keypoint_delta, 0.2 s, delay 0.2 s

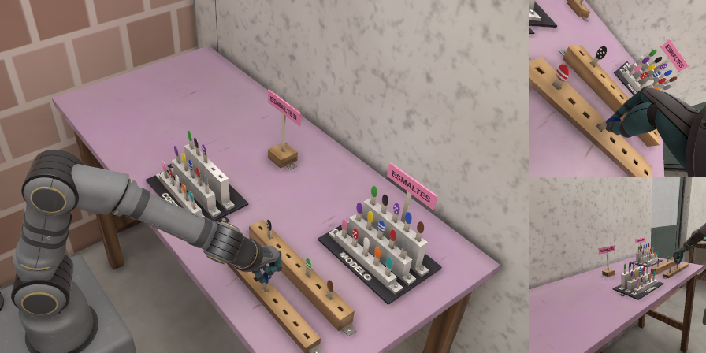R 4 982 800, 0 100 0, 80 0 59, 0, tips 13 32 105, 13 49 105, 5 36 62. Base. Camera 1046, 0 66 75, 100 0 0

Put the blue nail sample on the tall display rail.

R495473510497500498504500503t501507497i501494497m500500497 B500500500
